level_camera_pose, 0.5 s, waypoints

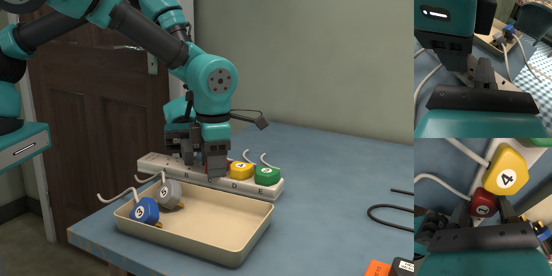R 10 348 782, 0 100 0, 18 0 -98, 55. L -45 339 815, 13 21 -97, -99 1 -14, 0. Camera 390, 0 34 94, 100 1 0
R502587446500600500518500402055 L489585454513521403401501486000

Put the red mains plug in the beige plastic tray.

R500588447500600500520500402044 L487588455515522403401500485000
